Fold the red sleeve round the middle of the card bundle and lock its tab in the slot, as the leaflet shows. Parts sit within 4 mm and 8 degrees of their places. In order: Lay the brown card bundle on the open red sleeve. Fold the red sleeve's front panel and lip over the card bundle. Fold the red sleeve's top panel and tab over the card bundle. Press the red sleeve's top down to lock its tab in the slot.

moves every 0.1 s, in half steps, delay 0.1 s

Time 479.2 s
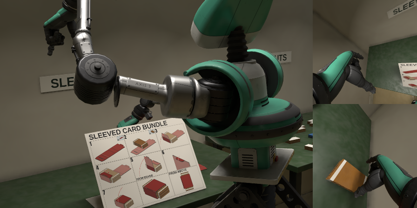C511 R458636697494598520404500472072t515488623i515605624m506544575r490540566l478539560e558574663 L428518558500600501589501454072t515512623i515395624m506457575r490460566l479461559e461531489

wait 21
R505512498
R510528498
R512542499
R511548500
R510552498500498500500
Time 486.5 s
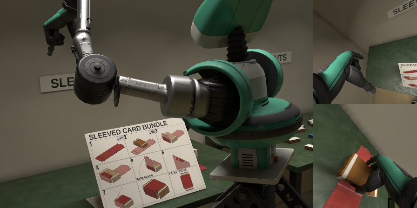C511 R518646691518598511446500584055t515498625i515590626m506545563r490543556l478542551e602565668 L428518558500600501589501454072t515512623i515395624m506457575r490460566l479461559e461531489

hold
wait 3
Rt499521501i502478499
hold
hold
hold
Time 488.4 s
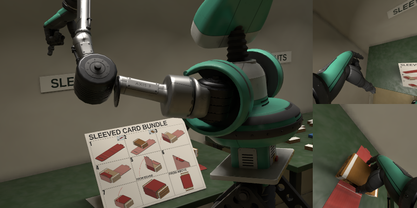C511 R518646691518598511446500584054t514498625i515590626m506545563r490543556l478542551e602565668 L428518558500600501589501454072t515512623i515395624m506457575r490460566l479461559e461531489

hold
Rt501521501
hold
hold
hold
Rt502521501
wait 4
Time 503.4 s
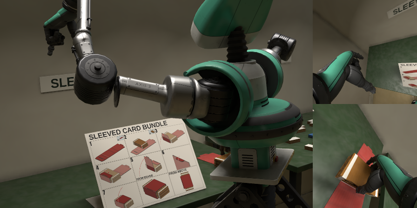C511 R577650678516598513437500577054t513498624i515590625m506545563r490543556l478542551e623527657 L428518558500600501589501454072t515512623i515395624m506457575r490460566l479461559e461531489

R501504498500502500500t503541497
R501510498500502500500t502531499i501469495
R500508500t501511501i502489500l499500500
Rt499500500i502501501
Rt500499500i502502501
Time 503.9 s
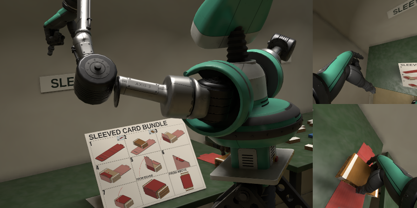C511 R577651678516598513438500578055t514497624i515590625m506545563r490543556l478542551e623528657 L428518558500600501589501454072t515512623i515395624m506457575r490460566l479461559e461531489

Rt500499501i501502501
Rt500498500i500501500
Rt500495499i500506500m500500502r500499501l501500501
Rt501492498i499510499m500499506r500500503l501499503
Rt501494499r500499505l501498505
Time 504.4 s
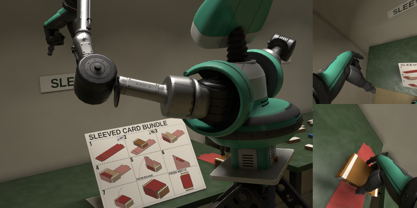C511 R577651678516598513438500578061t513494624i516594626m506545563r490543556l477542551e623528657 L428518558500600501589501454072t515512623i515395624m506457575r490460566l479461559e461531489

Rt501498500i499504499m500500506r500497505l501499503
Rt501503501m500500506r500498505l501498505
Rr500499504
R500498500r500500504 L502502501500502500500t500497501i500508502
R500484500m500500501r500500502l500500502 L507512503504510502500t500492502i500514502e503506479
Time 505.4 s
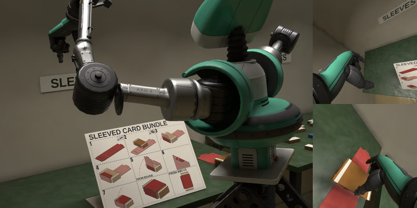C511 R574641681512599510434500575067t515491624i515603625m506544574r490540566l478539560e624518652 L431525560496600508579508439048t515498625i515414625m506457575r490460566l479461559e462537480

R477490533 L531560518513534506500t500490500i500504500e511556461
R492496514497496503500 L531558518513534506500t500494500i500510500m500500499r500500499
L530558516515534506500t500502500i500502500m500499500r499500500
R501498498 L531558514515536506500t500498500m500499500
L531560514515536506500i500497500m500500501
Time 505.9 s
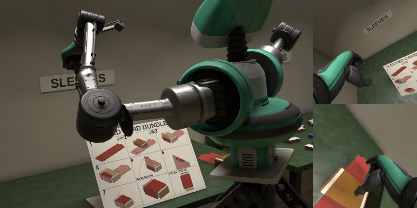C511 R569637688505600505427500569067t515491624i515603625m506544574r490540566l478539560e625517650 L439540565494598521557521420033t515487625i515424626m506456574r490460566l479461559e466550469

L530560516515536506500
L530560517515534506500m500501500r501500500
L530560517515534506500
L530560517515534506500
R500500500 L530560517513536506500
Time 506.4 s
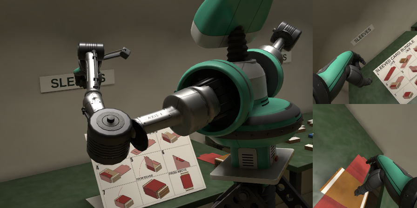C511 R569637687505600505427500569067t515491624i515603625m506544574r490540566l478539560e625517650 L447555570496594534528534410032t515486625i515421626m506457575r490460566l479461559e472559459

L527556514513534506500
L525550513513532506500
L519540511512528507500
L516530509510524507500
L508518506507516503500
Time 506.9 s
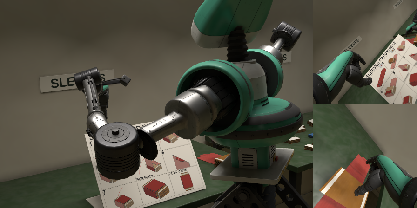C511 R569637687505600505427500569067t515491624i515603625m506544574r490540566l478539560e625517650 L454568574502589545500545411032t515485625i515421626m506457574r490460566l479461559e476566456

hold
L500500500
hold
hold
R498500499
R494500499 B500499498
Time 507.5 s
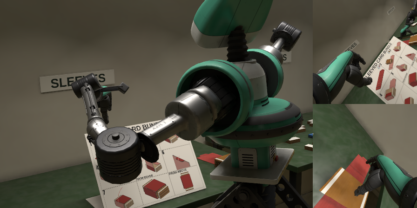C511 R569637687505600505427500569067t515491624i515603625m506544574r490540566l478539560e625517650 L455571575503588547493548412032t515485625i515421626m506457574r490460566l479461559e476568457

R490500498 L500500500 B499498497
R488500497500498500500 B498497496
R485500495 B498497495
R483500495499496502500 B498496494
R476500494 B498495493
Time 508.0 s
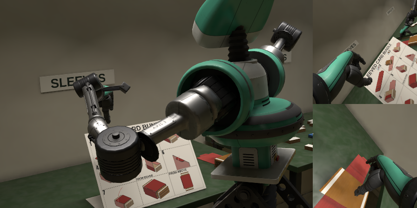C511 R569637687505600505428500569067t515491624i515603625m506544574r490540566l478539560e626517652 L457571577504588547492547412032t515485625i515421626m506457574r490460566l479461559e476568458

R472498495500496500500 B497495492
R471500492500496500500 B497494491
R469500492500496500500 B497493490
R467498491500496500500 B497492489
R463500490500494500500 B496493488
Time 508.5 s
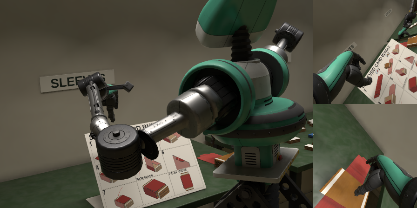C511 R569637688505600505427500569067t515491624i515603625m506544574r490540566l478539560e628518655 L460571582505588547489547413032t515485625i515421626m506457574r490460566l479461559e476568463

R459500489 B495492487
R458498486500496500500 B495491486
R456498486500494500500 B495490485
R453500488502492501500 B495491485
R451500490500494500500e479514518 B495490484
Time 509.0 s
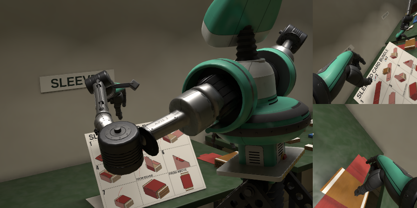C511 R569637687505600505427500569067t515491624i515603625m506544574r490540566l478539560e633520658 L466571590508588547485547413032t515485625i515421626m506457574r490460566l479461559e477568470

R449500488500494500500e479514518 Le499494497 B495490484
R448498486500494500500 B495489483
R448498486499492502500 B494489483
R448498485499492502500 B494489483
R448500486500494500500 B494489483
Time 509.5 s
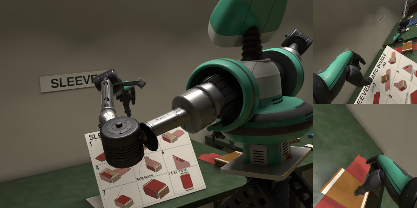C511 R569637687505600505427500569067t515491624i515603625m506544574r490540566l478539560e640525662 L474571599510588546480547414032t515485625i515421626m506457574r490460566l479461559e477567478

R446500484500494500500 B494489483
R444500484500492500500 B494488482
R446498485502492500500 B494488482
R448498486502494500500 B495489482
R448500487500494502500 B494489483
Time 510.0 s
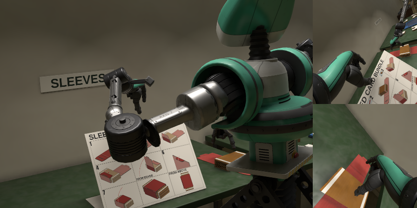C511 R569637687505600506427500569067t515491624i515603625m506544574r490540566l478539560e651536665 L483571608513588545475547416032t515485625i515421626m506457574r490460566l479461559e478567487

R446500485500492502500 B494489483
R448498486500492500500 B494489483
R453498488500494500500e505620481 B495490484
R453498488500494500500e496616477 B495490484
R453500487500494500500 B495490485
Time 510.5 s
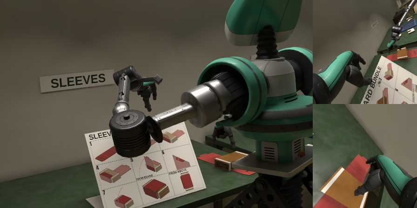C511 R570637687505600505428500569067t515491624i515603625m506544574r490540566l478539560e666560662 L492571616516588545470547417032t515485625i515421626m506457574r490460566l479461559e480567496

R453500488500494500500 B495490485
R455500488500494500500 B495491486
R459500489502494500500 B496491486
R461500490 B496492488
R463500488500496502500 B496492489
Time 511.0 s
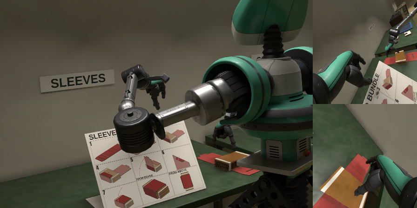C511 R570637688505600505427500569067t515491624i515603625m506544574r490540566l478539560e669580657 L500571623518588544466547419032t515485625i515421626m506457574r490460566l479461559e482567503

R467498491500496502500 B496493489
R471498492500496500500 B497494490
R474498494500496500500 B497495491
R474500492 B498495492
R478500493500498500500 B498495493
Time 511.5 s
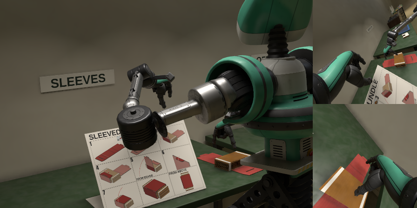C511 R570637688505600505428500569067t515491624i515603625m506544574r490540566l478539560e670588655 L505571627520588543463547420032t515485625i515421626m506457574r490460566l479461559e484567509

R482500495500498500500 B498496495
R486500497 B498497496
R492498498500498500500 B499498496
R494498498
hold
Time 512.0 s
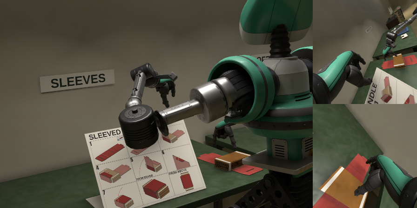C511 R570637688505600505428500569067t515491624i515603625m506544574r490540566l478539560e670591655 L508571629521588543461547421032t515485625i515421626m506457574r490460566l479461559e484567511

R494500498 B500499500
R492500498
R492500496 B500497500
R494500496 B500496500
R492500494 B499495500
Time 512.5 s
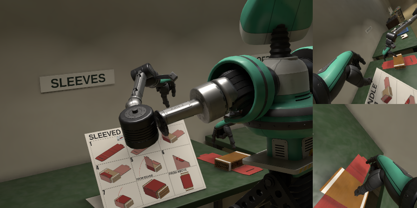C511 R569637687505600505428500569067t515491624i515603625m506544574r490540566l478539560e669592655 L509571630521588543461547421032t515485625i515421626m506457574r490460566l479461559e485567512

R492500494 B499494500
R490498490 B499493500
R488498490 B500492500
R486500489 B500491500
R484500489 B500490500
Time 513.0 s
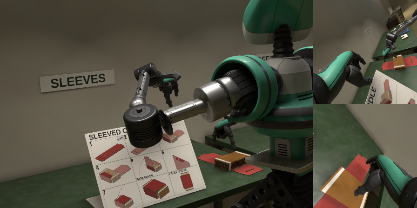C511 R569637687505600505428500569067t515491624i515603625m506544574r490540566l478539560e669594656 L512571632521588543461547421032t515485625i515421626m506457574r490460566l479461559e487567514

R482500487 B499490500
R484500487 B499489500
R483498485 B499489500
R482498487 B499489500
R482500487 B499489500
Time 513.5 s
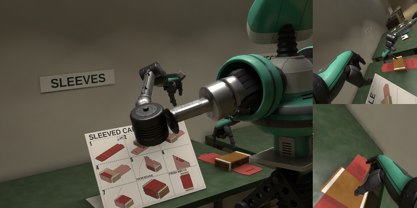C511 R569637687505600505428500569067t515491624i515603625m506544574r490540566l478539560e670596659 L516571635521588543461547421032t515485625i515421626m506457574r490460566l479461559e492567517

R483500485 B500488500
R483500485 B500489500
R482500487 B499489500
R484500487 B499490500
R484498487 B499490501
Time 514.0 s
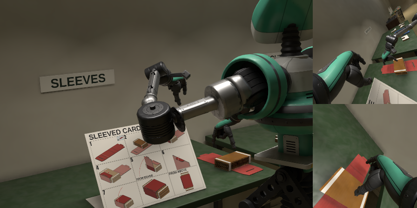C511 R569637687505600505428500569067t515491624i515603625m506544574r490540566l478539560e669599662 L520571639521588543461547421032t515485625i515421626m506457574r490460566l479461559e496567521

R486500489 B500491500
R486500491 B500492500
R488500492 B500493500
R490498492 B499494500
R492498492 B499495500
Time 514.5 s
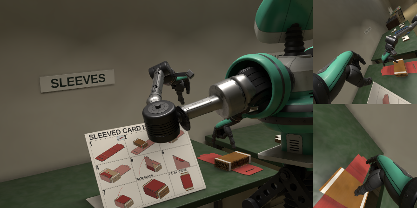C511 R569638688505600505428500569067t515491624i515603625m506544574r490540566l478539560e669601664 L523571641521588543462547421032t515485625i515421626m506457574r490460566l479461559e500567523

R494498494 B500496500
hold
B500498500
R498500500
hold
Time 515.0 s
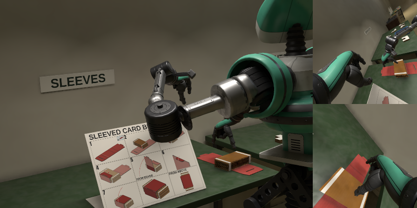C511 R569637688505600505428500569067t515491624i515603625m506544574r490540566l478539560e669602665 L525571642521588543462547421032t515485625i515421626m506457574r490460566l479461559e501567524

hold
hold
hold
hold
hold
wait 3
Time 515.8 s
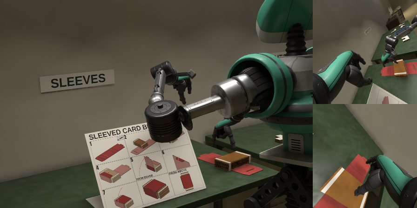C511 R569637687505600505428500569067t515491624i515603625m506544574r490540566l478539560e669602665 L525571642521588543461547421032t515485625i515421626m506457574r490460566l479461559e501567524

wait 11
R496500502 B498499500
R488500504 B495497500
R482498505 B492495500
R482498507 B490494500
R480498509 B489494500
R480500507 B489495500
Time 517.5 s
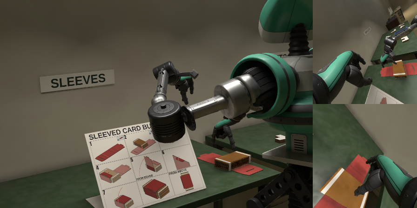C511 R569637688505600505428500569067t515491624i515603625m506544574r490540566l478539560e669603665 L528571641521588543462547421032t515485625i515421626m506457574r490460566l479461559e504567523

R482498505 B491496500
R488500504 B495497500
hold
R496500500 B500499500
R494500498 B500498500
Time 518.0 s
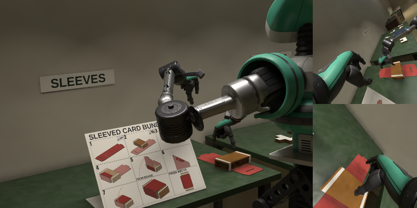C511 R569637687505600505427500569067t515491624i515603625m506544574r490540566l478539560e669603663 L532571639520588543461547421032t515485625i515421626m506457574r490460566l479461559e508567522

R492498494 B500496500
R492498492 B499494500
R490500492 B499492499
R486500491 B499491499
R484500489 B499490499
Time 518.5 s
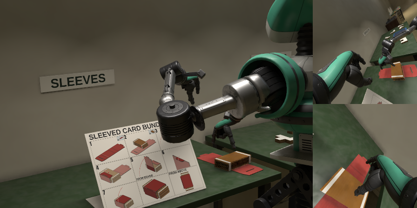C511 R569637687505600505428500569067t515491624i515603625m506544574r490540566l478539560e669604664 L533571641521588543461547421032t515485625i515421626m506457574r490460566l479461559e510567523

R482500489 B499490500
R480500487 B499490500
R481498485 B499490499
R480500487 B499489499
R482500487 B499489499
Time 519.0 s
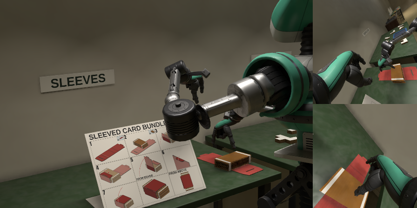C511 R569637687505600505428500569067t515491624i515603625m506544574r490540566l478539560e668605666 L538571644521588543461547421032t515485625i515421626m506457574r490460566l479461559e514567526

R484500489 B499489500
R484498487 B498490499
R484498487500498500500 B499491499
R486500490 B499493499
R488500494 B500494500
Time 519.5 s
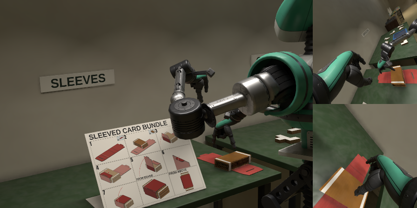C511 R570637687505600505428500569067t515491624i515603625m506544574r490540566l478539560e669606668 L543571647521588543461547421032t515485625i515421626m506457574r490460566l479461559e518567530

R492500496 B499495500
R496498496
R498498498
R498498498
hold
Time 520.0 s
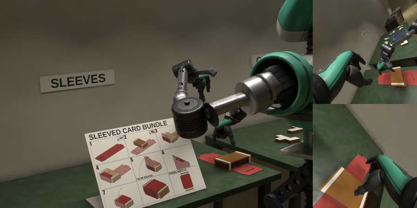C511 R570637688505600505427500569067t515491624i515603625m506544574r490540566l478539560e669606669 L545571649521588543461547421032t515485625i515421626m506457574r490460566l479461559e520567531

hold
hold
hold
hold
hold
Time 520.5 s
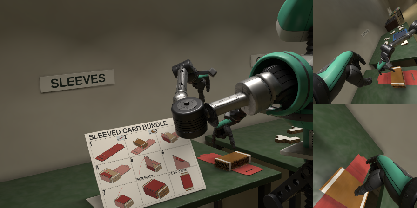C511 R569637687505600505427500569067t515491624i515603625m506544574r490540566l478539560e669606669 L544571648521588543461547421032t515485625i515421626m506457574r490460566l479461559e520567531

hold
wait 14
R498500500
R494500504 B497499500
R488498508 B494498500
R486498510 B491497500
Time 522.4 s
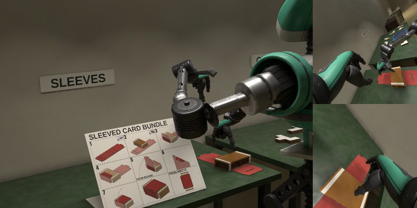C511 R569638688505600505427500569067t515491624i515603625m506544574r490540566l478539560e668606668 L544571648521588542461547421032t515485625i515421626m506457574r490460566l479461559e520567531

R486498508 B490497500
R488500508 B491497500
B494498500
R494500502 B498498500
R490500498 B500497500
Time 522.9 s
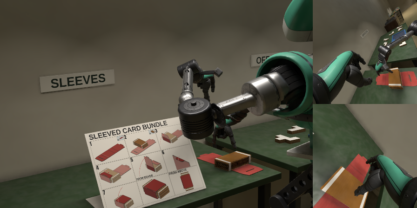C511 R570637687505600505427500569067t515491624i515603625m506544574r490540566l478539560e669606666 L549570646521588543461547421032t515485625i515421626m506457574r490460566l479461559e524567528

R486500492 B501494500
R486500488 B500490500
R484500486 B500487500
R483498483 B500486500
R481498481 B500486500
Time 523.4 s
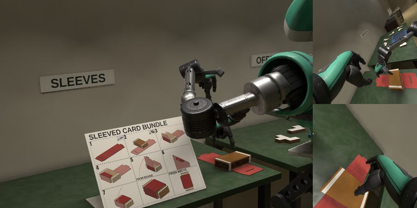C511 R569637687505600505427500569067t515491624i515603625m506544574r490540566l478539560e668606668 L552571649521588543461547421032t515485625i515421626m506457574r490460566l479461559e527567531

R481500483 B500486500
R481500483 B500488500
R486500488 B500491500
R492500492 B500494500
hold
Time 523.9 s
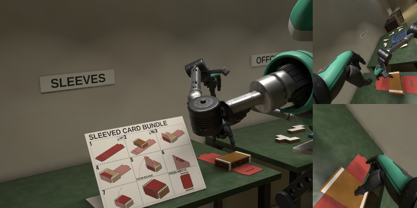C511 R569637688505600505427500569067t515491624i515603625m506544574r490540566l478539560e669606670 L556571653521588542461547421032t515485625i515421626m506457574r490460566l479461559e532567535

hold
hold
hold
hold
hold
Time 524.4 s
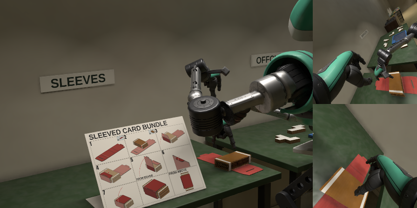C511 R569637687505600505427500569067t515491624i515603625m506544574r490540566l478539560e669606670 L556571653521588543461547421032t515485625i515421626m506457574r490460566l479461559e532567535

R500498500
R500496500e498506502 L500506500e502524506
Re496514506 L500518500e504548512
Re494526508 L500530500e505566516
Re492530512 L498532502e503568516
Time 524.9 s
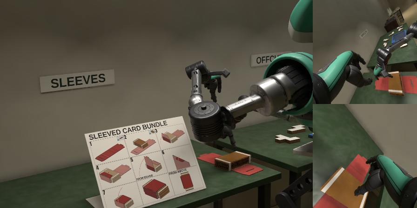C511 R569637687505600505427500569067t515491624i515603625m506544574r490540566l478539560e669608671 L557573653521588543461547421032t515485625i515421626m506457574r490460566l479461559e533571536

Re490534512 L498532502e503568516
R500498500e490532512 L500530500e503564516
R500500498e490526510 L502524498e504556514
Re494518506 L502514498e504544514
Le506528512
